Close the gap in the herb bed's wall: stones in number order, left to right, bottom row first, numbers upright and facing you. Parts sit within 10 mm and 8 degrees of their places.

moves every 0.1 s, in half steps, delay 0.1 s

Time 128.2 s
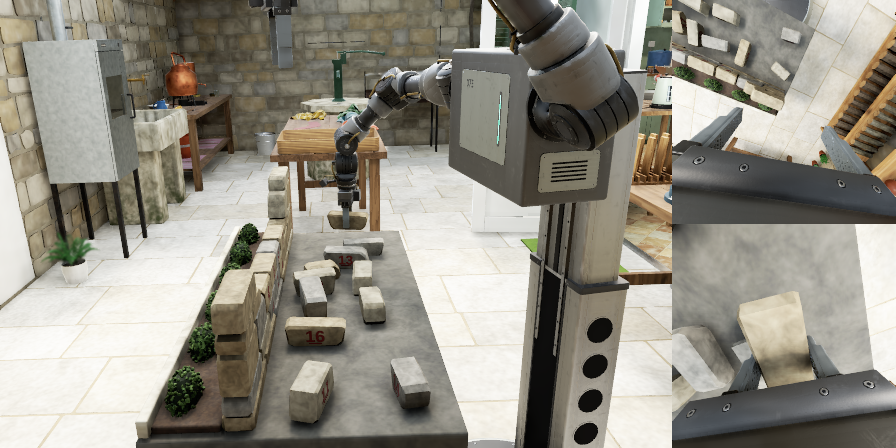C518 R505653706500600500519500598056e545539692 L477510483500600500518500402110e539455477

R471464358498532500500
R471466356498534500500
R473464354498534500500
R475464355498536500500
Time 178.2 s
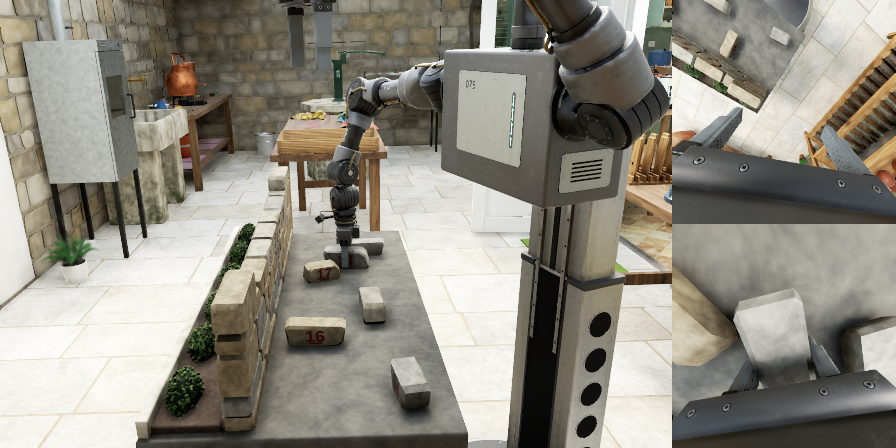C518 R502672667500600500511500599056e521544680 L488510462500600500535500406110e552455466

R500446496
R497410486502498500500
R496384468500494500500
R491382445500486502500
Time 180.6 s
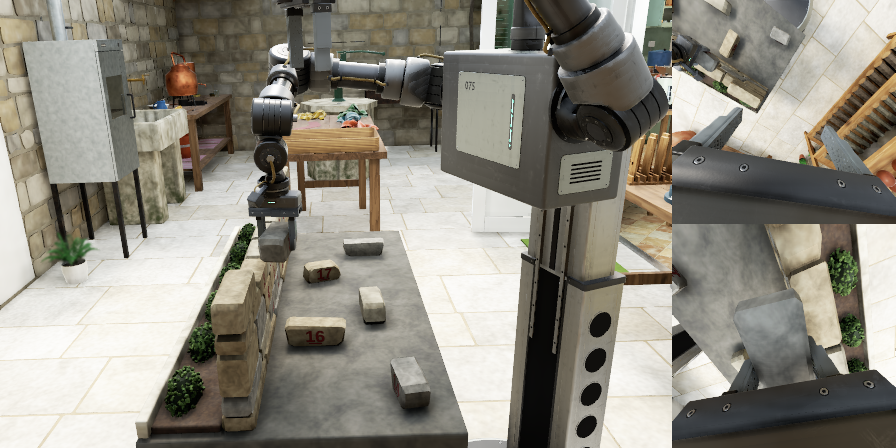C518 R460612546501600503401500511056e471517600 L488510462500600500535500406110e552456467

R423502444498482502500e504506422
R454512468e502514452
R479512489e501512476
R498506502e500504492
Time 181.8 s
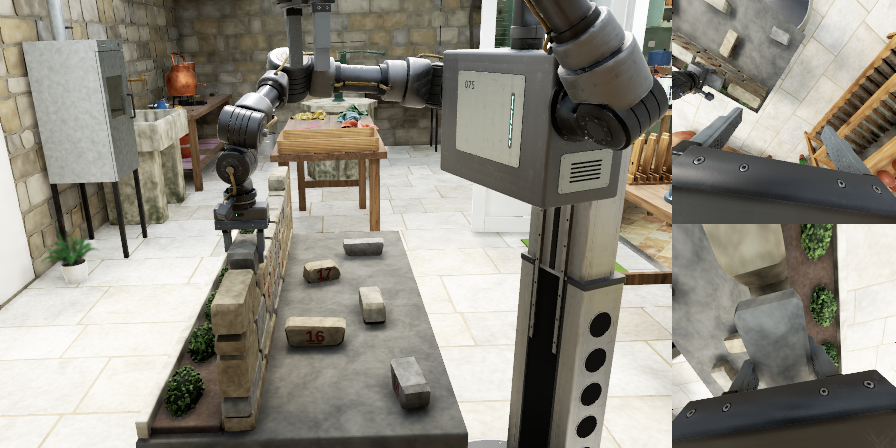C518 R446615536500600502400500501056e471520584 L488510462500600500535500406110e552455466

hold
hold
hold
R502502492
R505514484
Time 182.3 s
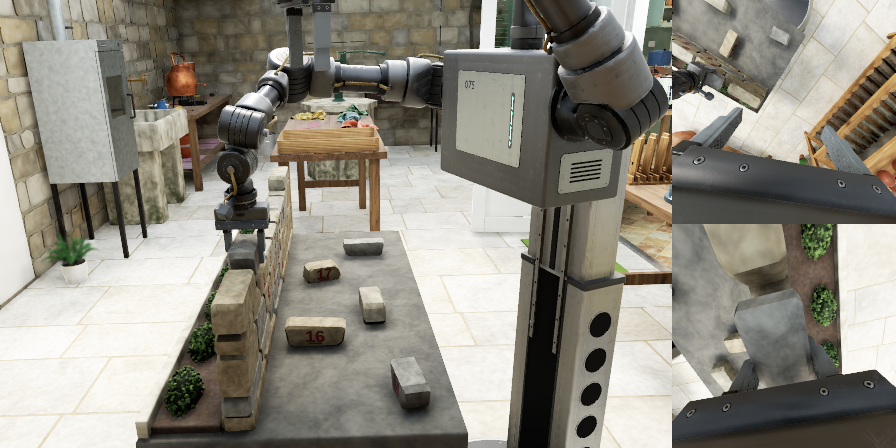C518 R446615536500600502400500501056e471520584 L488510462500600500535500406110e552455466

R505520480502498500500
R503518480
R503510486
R502508494498500502520
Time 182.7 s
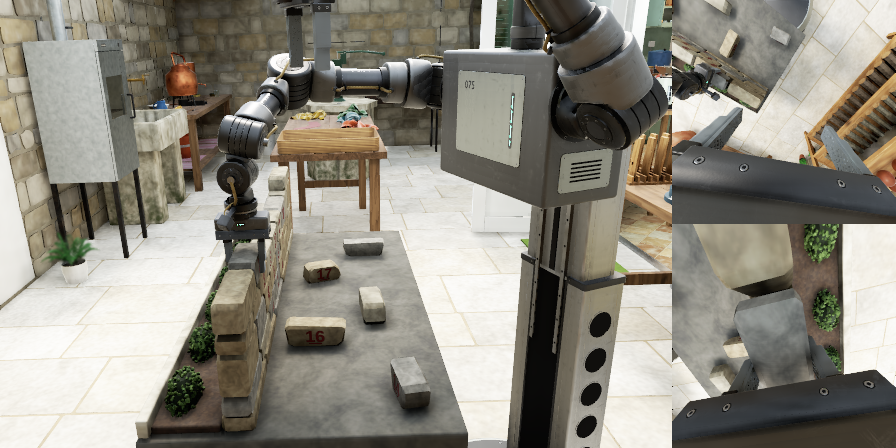C518 R447620532500600503400500500056e472523579 L488510462500600500535500406110e552455466

R502506500
R502506502500500500500
hold
hold
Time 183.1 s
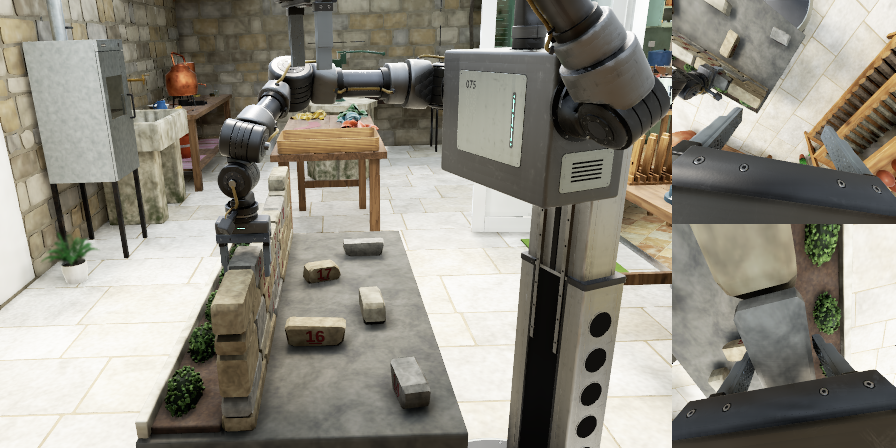C518 R447621532499600502400499500076e472524579 L489510462500600500535500406110e552455466

hold
R502500500
hold
hold
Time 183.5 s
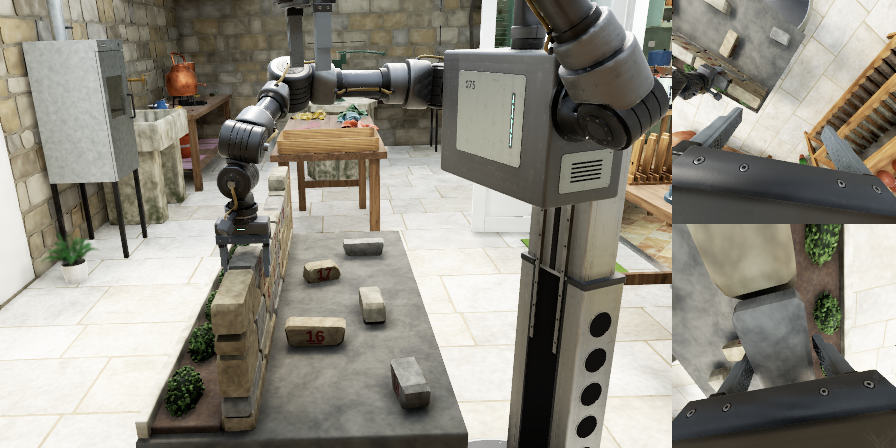C518 R447621532500600503400500500076e472524579 L488510461500600500535500406110e552455466

hold
hold
hold
R498500500
hold
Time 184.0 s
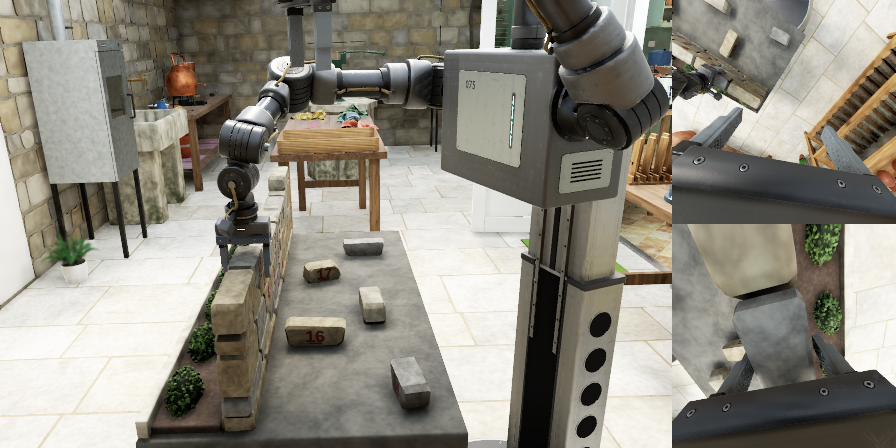C518 R447621531500600502400500500076e472525579 L488510462500600500535500406110e552455466

hold
R500500498
hold
hold
R500474500
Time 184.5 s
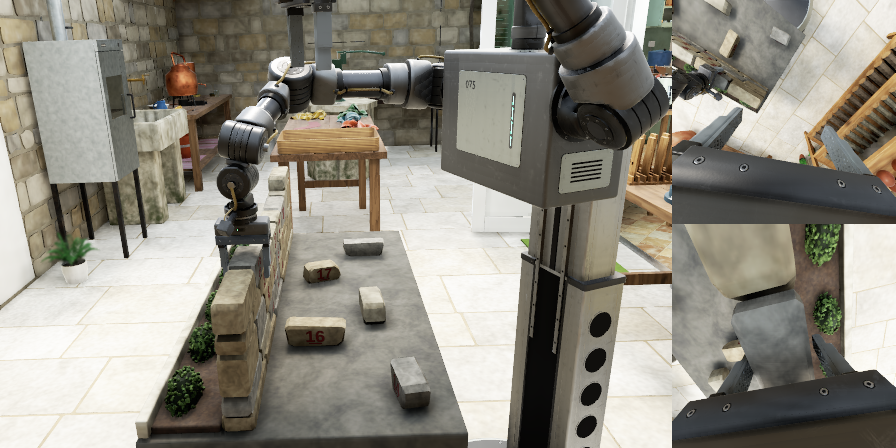C518 R447622531500600502400500500076e472525578 L488510462500600500535500406110e552455466

R500446500500502500500
R502410498500508500500
R512394495500516500503
R531408488500530502500e510432507
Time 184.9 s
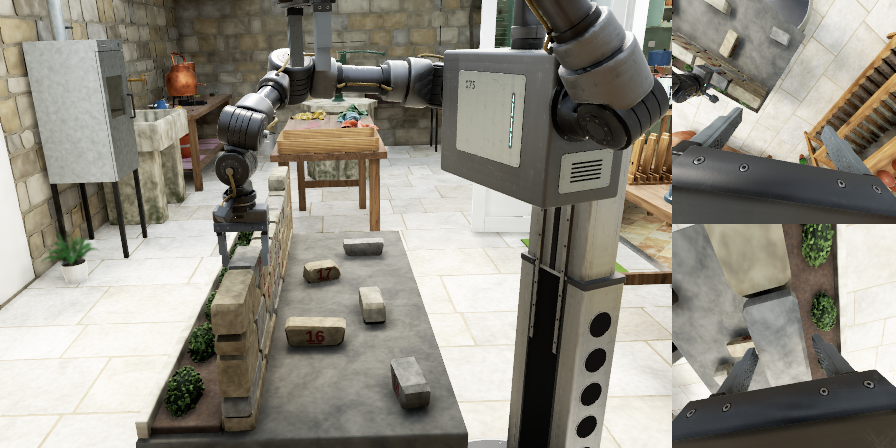C518 R447612531500600502400500502076e472518580 L488510462500600500535500406110e552455466

R557446481500546500500e508456502
R586494472500566500500e504482494
R606532469500584500500e501510486
R616552466500598502500
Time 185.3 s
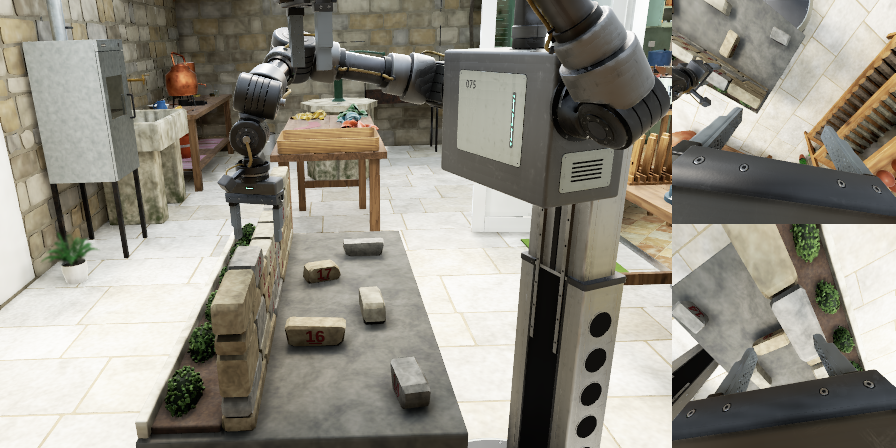C518 R457600528499600502406499533079e474509581 L489510462500600500535500406110e552455466

R616556466498604502500
R612554468498608502500e500550462
R610552470498608500500e509534448
R608550470500608500500e513528439
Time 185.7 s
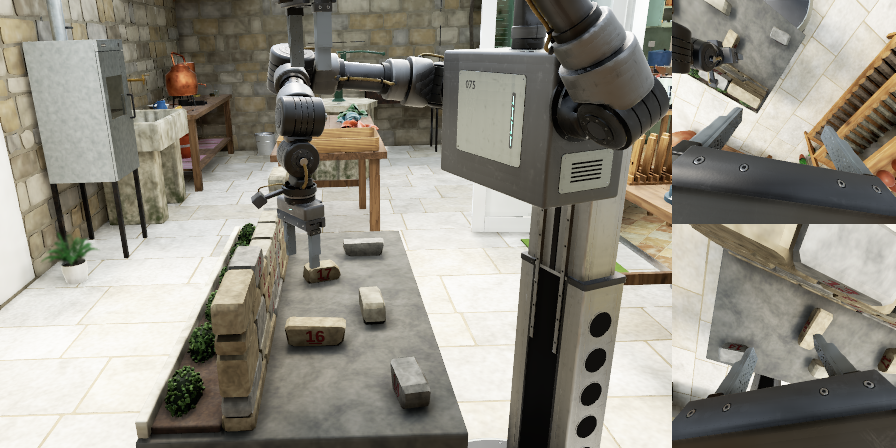C518 R481611521499600502450498587079e473518575 L488510462500600500535500406110e552455466

R606550467500608500500e517534433
R600554465500608502500e522552429
R596564463498608502500e526570429
R588576456498608500500e534586430
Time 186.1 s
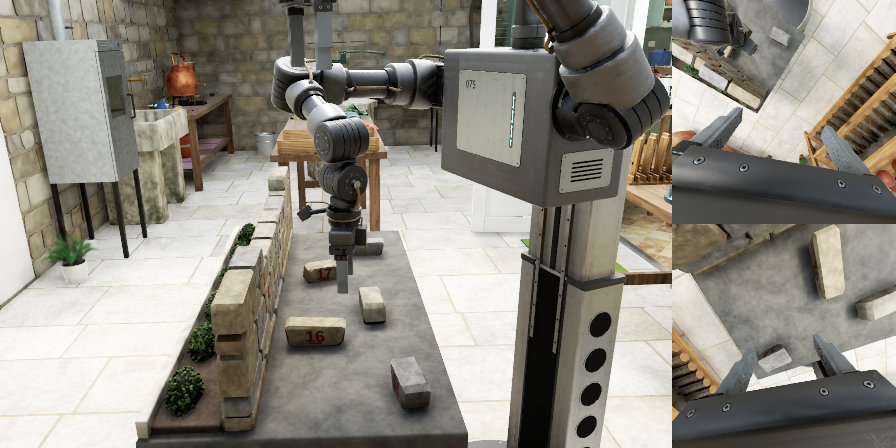C518 R500620515500600501514499599079e477525561 L488510462500600500535500406110e552455466

R583586450498608500500
R575596442500604500500
R569600439500594500500
R559592445498576500500
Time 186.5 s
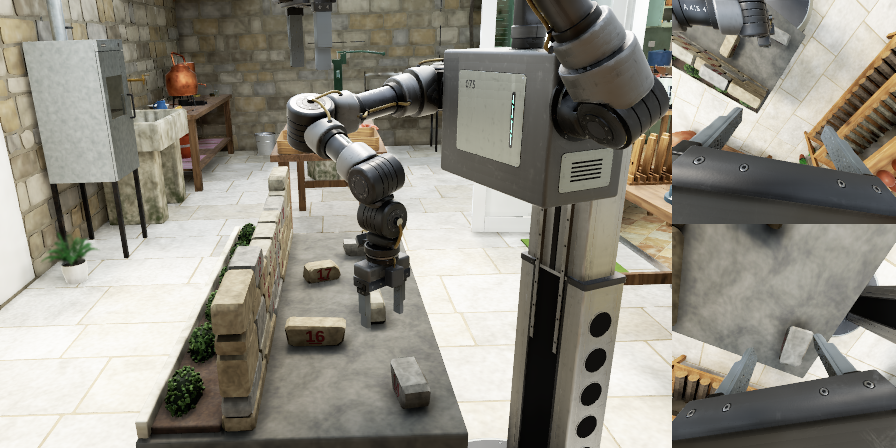C518 R520639504500600501584500554079e486545547 L488510462500600500535500406110e552455466

R546576456498556502500
R530550471498532502500
R517528485
R506510494
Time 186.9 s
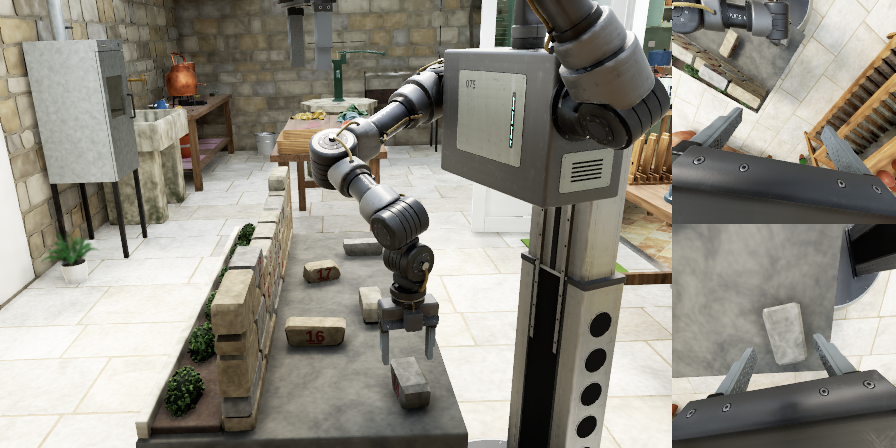C518 R529654495500600501599500517079e497561538 L488510461500600500535500406110e552455466

hold
R500500500
R500500500
hold
R500510500
R500530500500500498500
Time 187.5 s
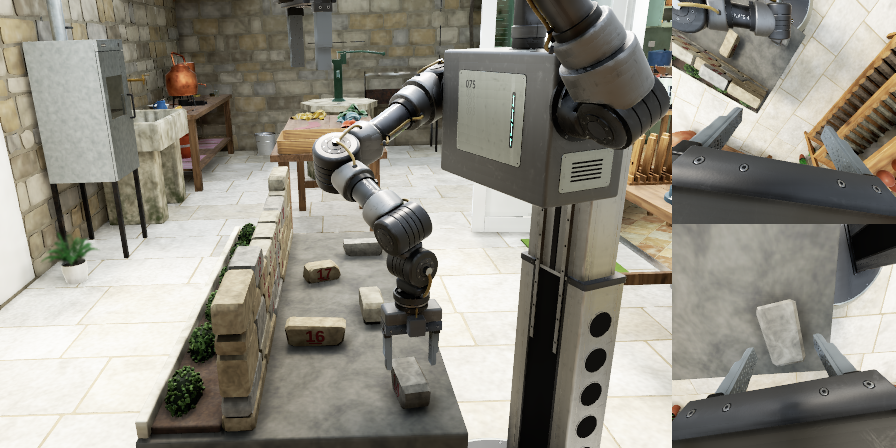C518 R531656494500600500599500515079e498562538 L488510462500600500535500406110e552455466

R502546500
R500550500e516526497
R500548498e516530501
R500548498e518542507
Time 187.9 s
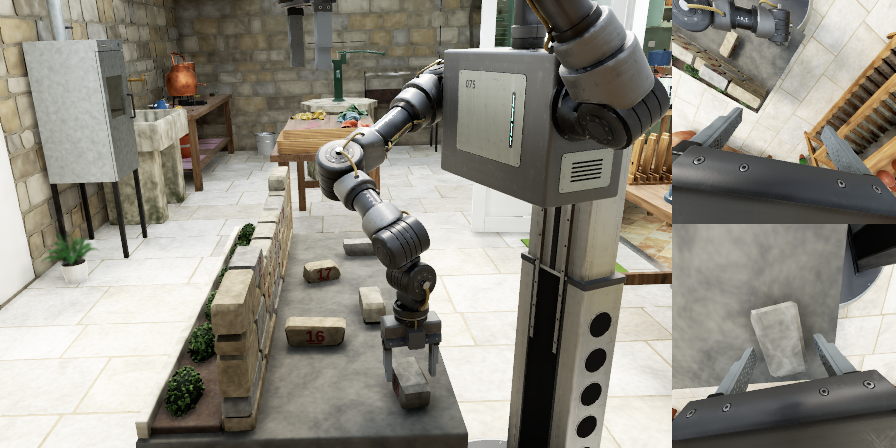C518 R531664494501600500599499515079e500566538 L488510462500600500535500406110e552455466

R502540502500502500465e515542511
R500524502
hold
R500502500
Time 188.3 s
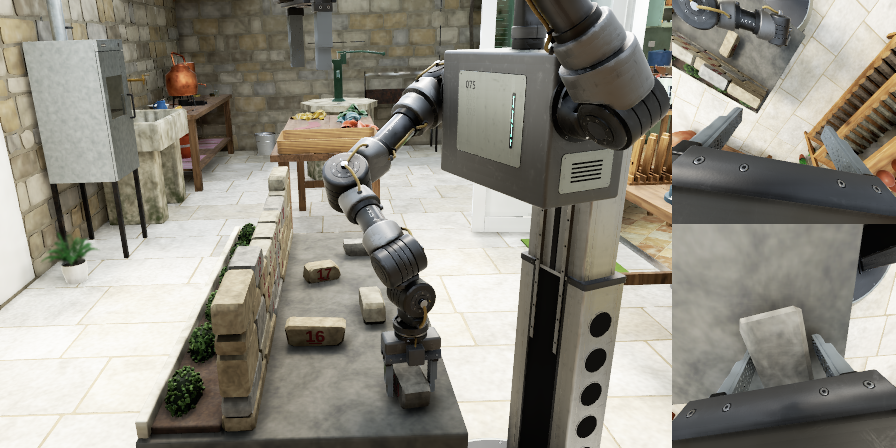C518 R531672494501600500599499514075e503573539 L488510462500600500535500406110e552455467

hold
hold
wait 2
R498478502
R494452508500496500500
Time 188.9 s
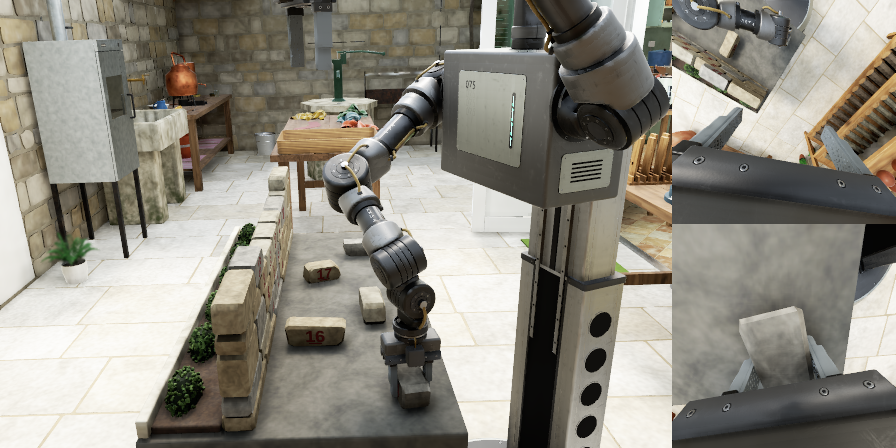C518 R531672494501600500599499514056e503573539 L488510462500600500535500406110e552455466

R479424527500480500500
R461406550500460500500
R444406571500440500500
R431416587500422500500e422414570
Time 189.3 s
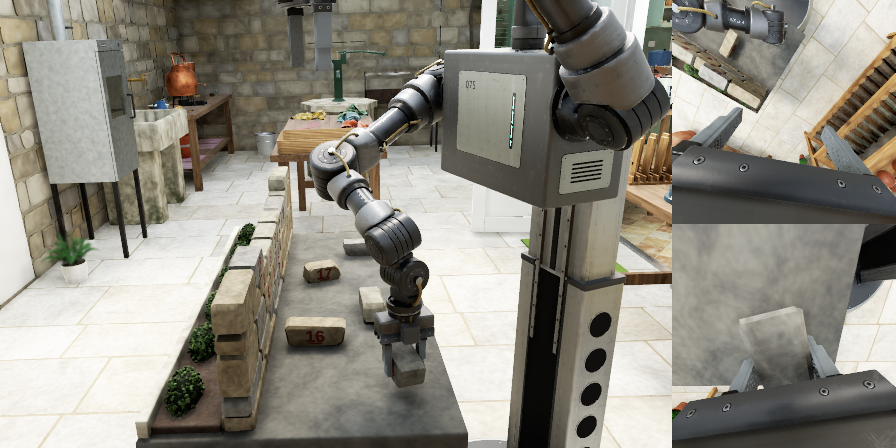C518 R528662498500600500597500523056e494565544 L488510461500600500535500406110e552455466

R425430596502410500500e428416582
R423436598502402500500e435418591
R423442600502398500500e445422597
R423444598500396498500e455422602
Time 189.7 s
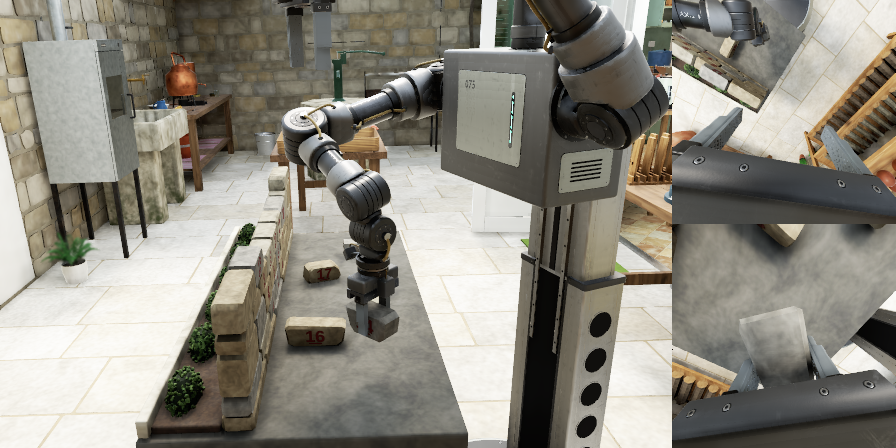C518 R512645518500600501564499577056e479549560 L488510462500600500535500406110e552455466

R427448596500396498500e465426604
R429448590500396500500e475432603
R427448592500396500500e485434601
R425446590502396500500e490434608
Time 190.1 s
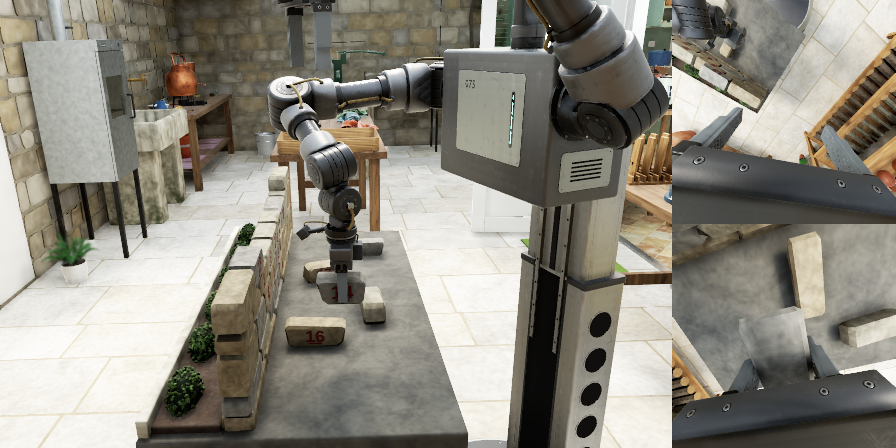C518 R497635537500600501495499600056e471534582 L488510462500600500535500406110e552455466

R421446588502396498500e498434608
R415442586500396498500e509436599
R406440577500400498500e513438589
R398438567500404500500e516442571 Le502500502
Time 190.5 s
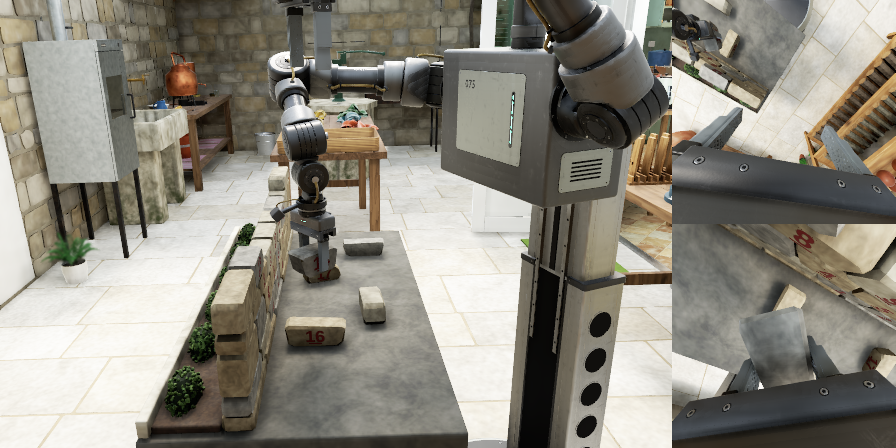C518 R483626553501600502436499576056e471521603 L488510462500600500535500406110e552455466

R390440544500412500500e514462547
R389446522500424500500e507480516
R400462507500446500500e501488490
R420484502500466500500e497494476
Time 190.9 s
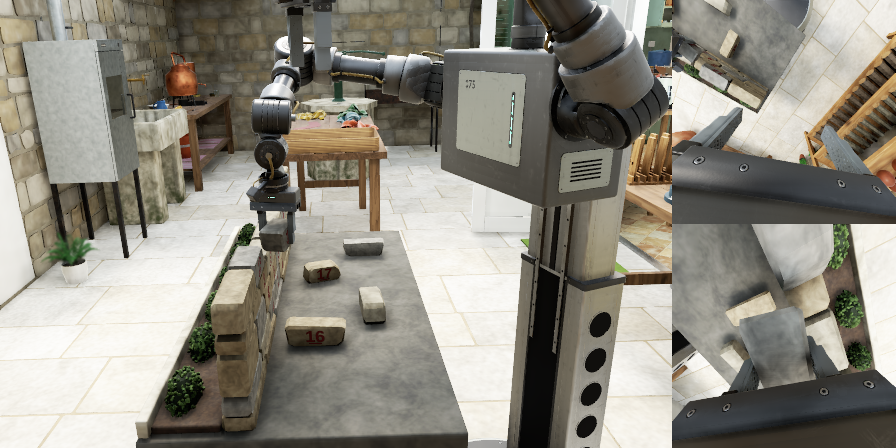C518 R458613566501600502401500516056e473513614 L488510462500600500534500406110e552455466

R452502500502482502500
R480510499
hold
hold
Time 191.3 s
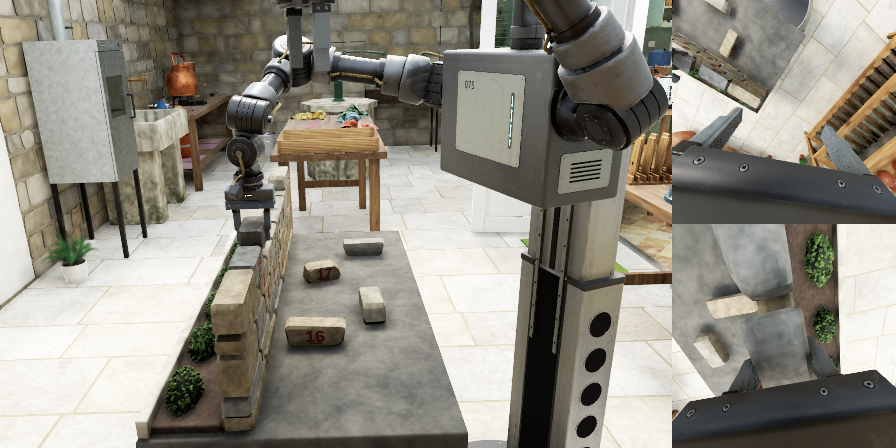C518 R446613566500600503400500499056e473513611 L488510461500600500535500406110e552455466

hold
R502496498
hold
R502502494
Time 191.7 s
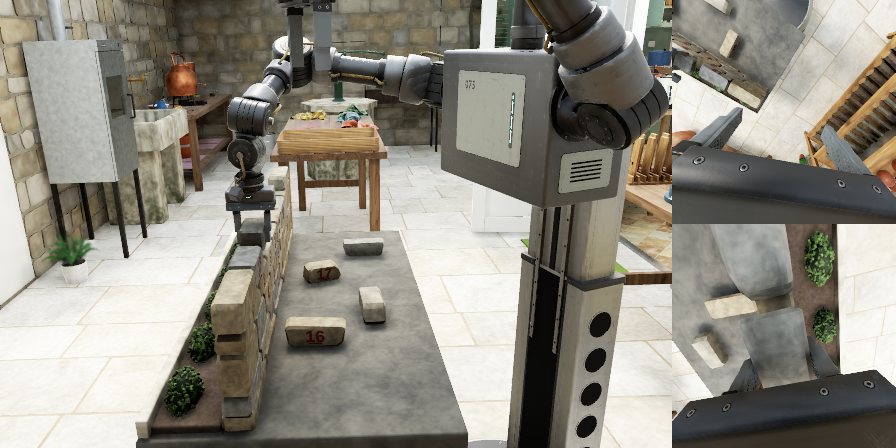C518 R446614566500600503400500500056e472513611 L488510462500600500535500406110e552455466

R503512488498502498500
R503522484
R503524482
R503518484
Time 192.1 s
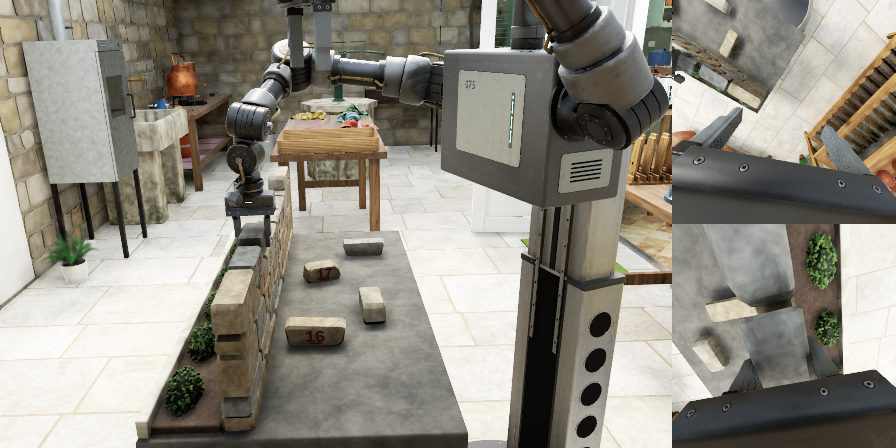C518 R447617564501600502400501500056e472516609 L488510462500600500535500406110e552455466

R503508490
R502508496500500500520
hold
hold
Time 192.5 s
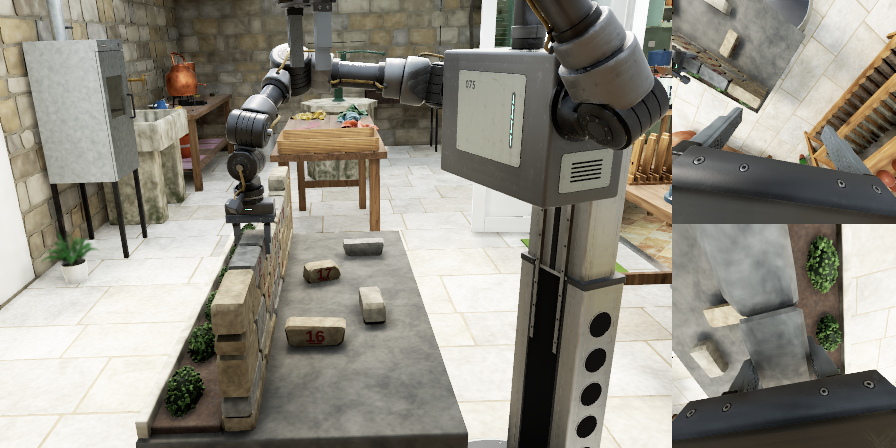C518 R447620562500600502400500501056e471518607 L488510462500600500535500406110e552455466

R502508500
hold
hold
hold
